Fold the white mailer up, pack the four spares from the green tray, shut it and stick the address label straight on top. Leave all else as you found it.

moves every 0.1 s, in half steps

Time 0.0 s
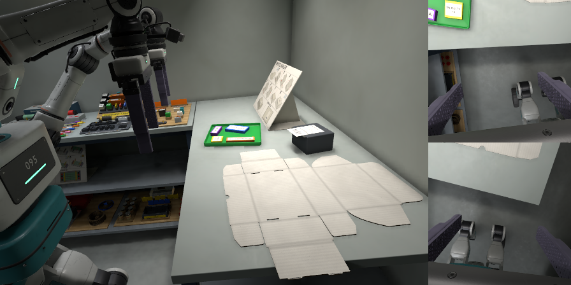C524 R465549375500600500513500401128e409505331 L457551469500600500512500401128e387510480

hold
R500496500 L500496500
R500484500e500484500 L500484500e500484500
R500468500e500466500 L500468500e500466500
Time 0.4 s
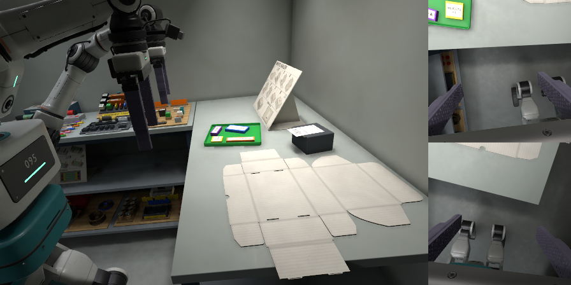C524 R465546375500600500513500401128e409504331 L457549469500600500512500401128e387509480

R500456500e500458500 L500456500e500458498
R500448500e501460504 L500448500e503458495
R500452500e501460504 L500452500e503458496
R500458500e500460502 L500458500e500460500
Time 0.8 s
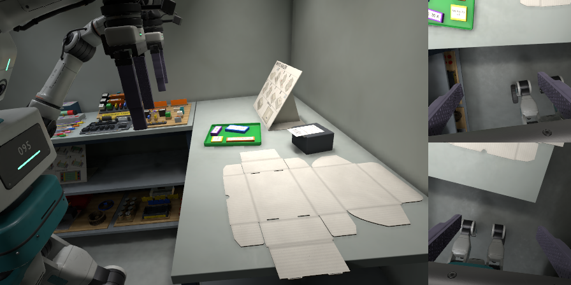C524 R465535375500600500513500401128e409494332 L457538469500600500512500401128e388499479

R500464500e500460500 L500464500e500460502
R500464500e500460498 L500464500e500460502
R500460500e500460498 L500460500e500460500
R500460500e500460500 L500460500e500460500
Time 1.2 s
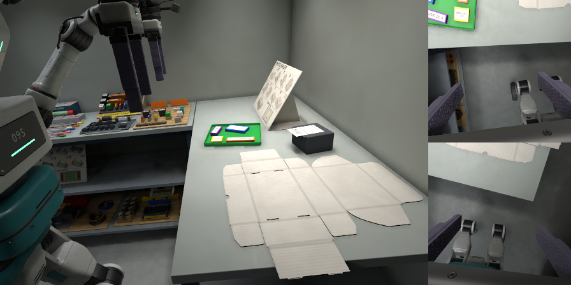C524 R465527375500600500513500401128e409486332 L457529469500600500512500401128e388490479

R500470500e499460496 L500470500e497462504
R500484500e499470494 L500484500e496474507
L500496500
hold
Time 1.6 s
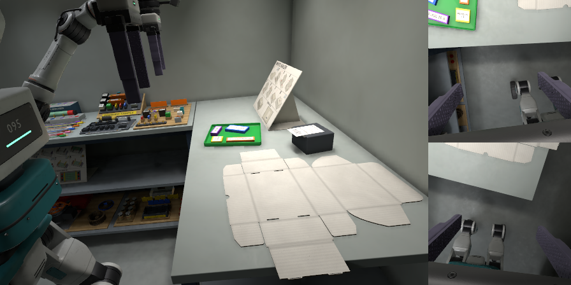C524 R465524375500600500513500401128e409479331 L457526469500600500512500401128e387485480

hold
hold
R500500500
L500500498
L503504495496498499500
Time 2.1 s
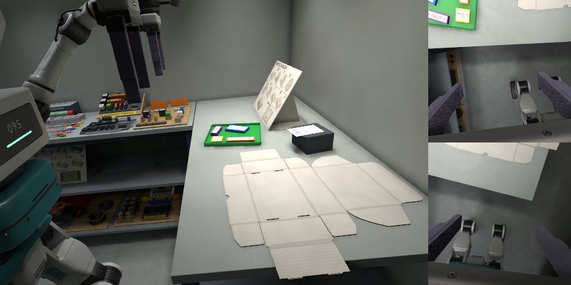C524 R465524375500600500513500401128e409480331 L457526468500600500513500401128e387485480

L507508487492496498500
L511512478488494498500
L513516468484490497500
L515518458480486498500
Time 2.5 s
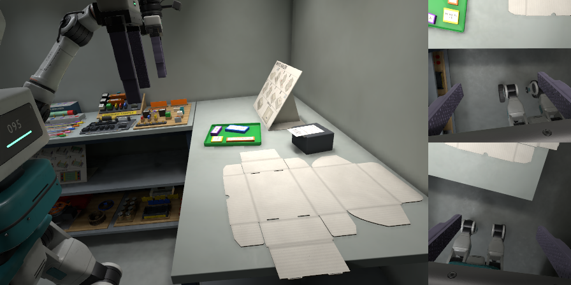C524 R465524375500600500513500401128e409480331 L459530463502599489519489402128e388486482

L518520451474484497500
L520520441468480497500
L518516432463476501500
L518510424458472504500
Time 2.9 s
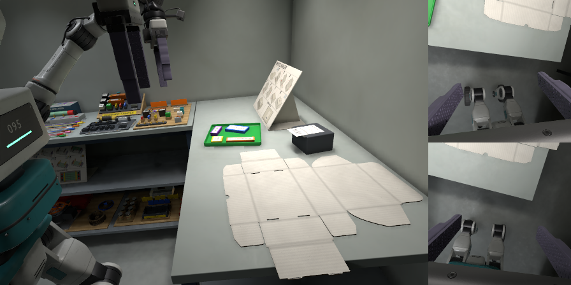C524 R465524375500600500513500401128e409480331 L463534449506594466535466413128e389490487

L519502416453468509500
L518492414448464514500
L516482413443460519500
L513468417439456526500
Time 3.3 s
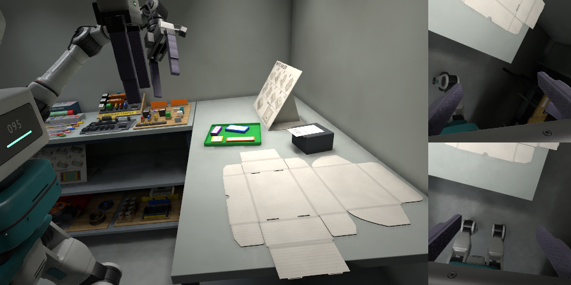C524 R465524375500600500513500401128e409480331 L467531430511574434562443446128e389496493

L514454423434454533500
L517440430430454543500
L520432445428454552500
L524424462424456560500
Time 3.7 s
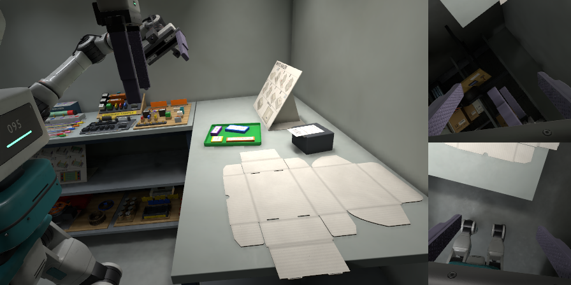C524 R465524375500600500513500401128e409480331 L471518416519537409590457502128e388504500

L528418481420458569500
L532420503419460577500e484548538
L526444512417468585500e484558540
L511490506417482595500
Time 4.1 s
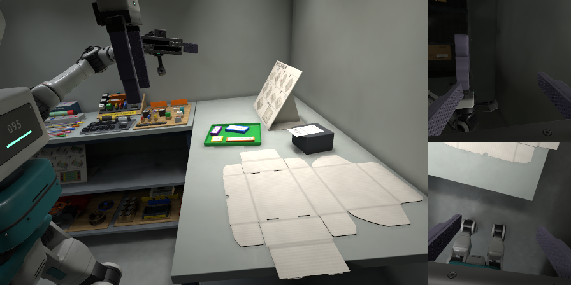C524 R465524375500600500513500401128e409480331 L477504416536495407590530533128e385514507

L504532503418490601500
L515544507427488597500
L548532516450476575500
L571522523472466557500
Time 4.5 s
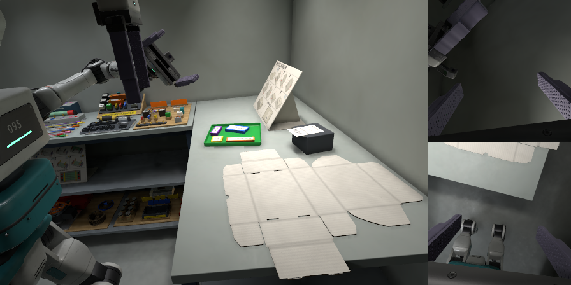C524 R465524376500600500513500401128e409480331 L484511418557482420546588513128e382525513

L572528527483462554500
L561542531484462556500
L544556532486464556500
L530568533489466555500e505496497
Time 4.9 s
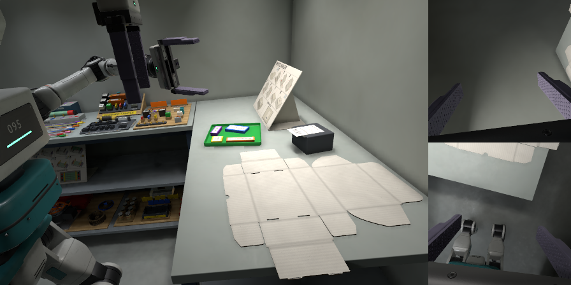C524 R465524375500600500513500401128e409480331 L496522425580504440501600508128e383523512

L516578532491466555500e507502497
L499586533493468556500e505498497
L484586529495470554500e505494495
L470588526499472553500e505492495
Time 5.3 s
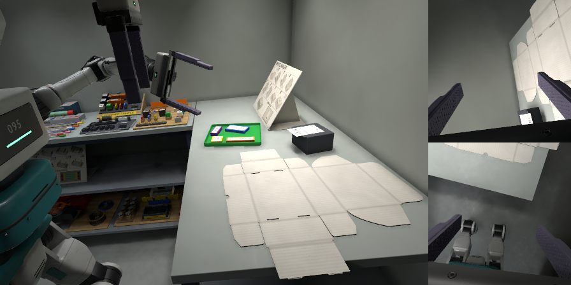C524 R465524375500600500513500401128e409480331 L494541431584536459460591498128e384523511

L458586526502472551500e507494495
L447582528502474549500e507498495
L439578528504476548500e505494495
L433570527507480544500e505494495
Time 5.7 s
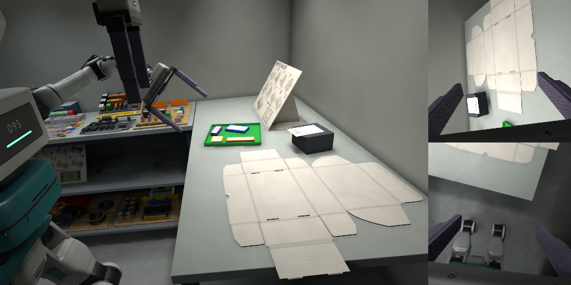C524 R465524375500600500513500401128e409480331 L482558437571566475430571489128e385522510

L429560526510482541500e505494495
L427554526510482539500e505494495
L428544524511484535500e505494495
L432536525512486531500e505496495
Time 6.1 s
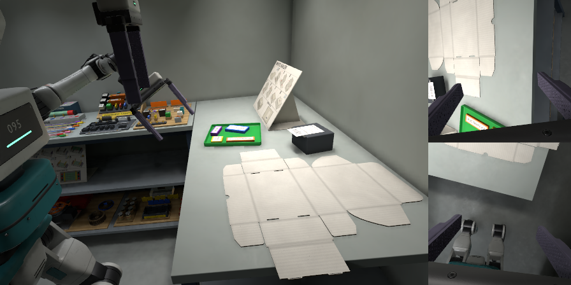C524 R465524375500600500513500401128e409480331 L466569443552584488415551484128e385521510

L436528523512488529500e505496497
L442522523511490525500e505496495
L449516520512492521500e505496497
L459510518511496517500e505498497
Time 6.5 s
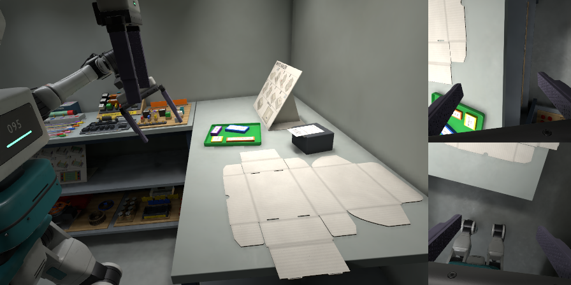C524 R465524375500600500513500401128e409480331 L454573447537593499409537482128e386521509

L484500517511502506500
L505494515510506500500
L510492512509506498500
L507494507507504497500
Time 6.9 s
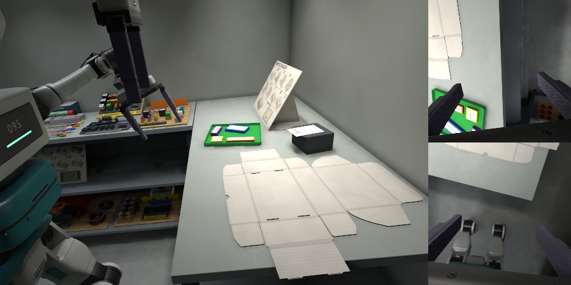C524 R465524375500600500513500401128e409480331 L454572450537593504408537487128e387520509

hold
hold
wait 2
R501504506502502500500
R501508516508502502500
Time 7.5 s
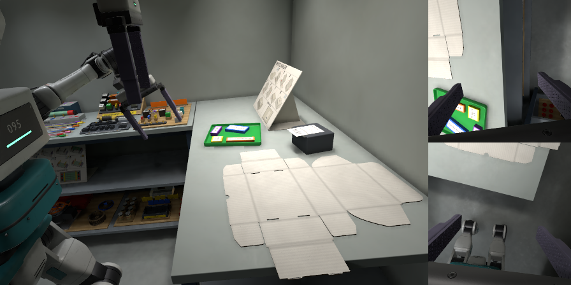C524 R465524376500600501512501401128e409480331 L454572450537593505408538488128e387520509

R501514527514504503500
R498518538519508506500
R496520550523510507500
R496520560529512510500
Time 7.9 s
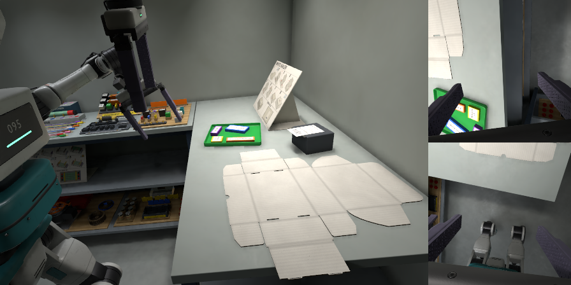C524 R465528386496598517505517402128e412481328 L454572450537593505408538488128e387520509

R491518572534516513500
R487512581539522518500
R482502588544526523500
R477490591547530528500
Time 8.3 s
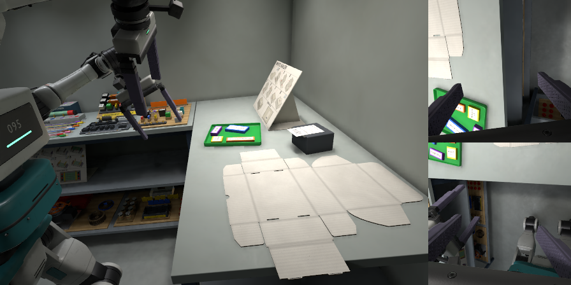C524 R461530404487587547484545412128e416485323 L454572450537593505408538488128e387520509

R475476591550532535500
R475458589552536544500
R479442583552540554500e526536454
R485426572553542562500e526542452
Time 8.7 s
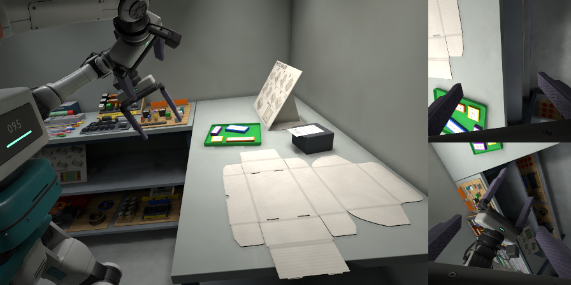C524 R456520423480556580442560444128e421491314 L454572450537593505408538488128e387520509

R494412558550544572500e523542450
R506404540551544580500e519544447
R519402518550542586500e516546444
R533406497548540594500e514550444
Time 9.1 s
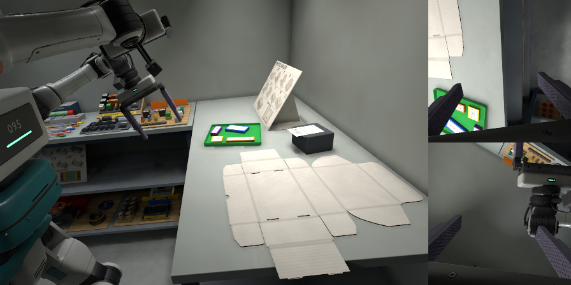C524 R459499430490511599403522487128e425500303 L454572450537593505408538488128e387520509

R545414479544538601500e509552445
R555430460544534605500e505554446
R560452445543530609500e501556445
R565478434541528609500e499556447
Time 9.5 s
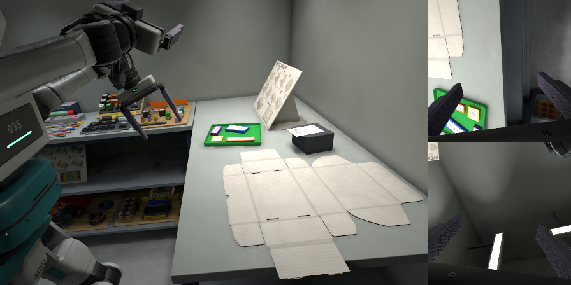C524 R471486421519482596418444506128e426511291 L454572450537593505408538488128e387520509

R572506429534530603500
R577538432526534593500
R577566434516536583500e492528472
R571590433508538577500e487512475
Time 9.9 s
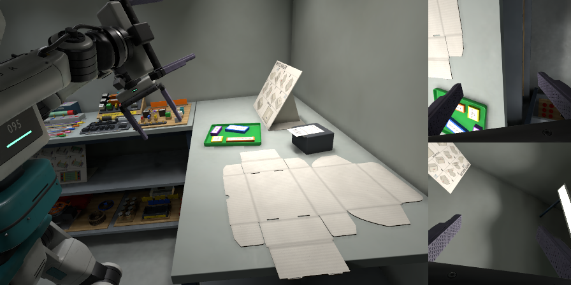C524 R487496405554492584476403507128e424519282 L454572450537593505408538488128e387520509

R555606430503540572500e486506479
R538620426498540569500e488508481
R524630423491538565500e489506483
R510634422484536560500
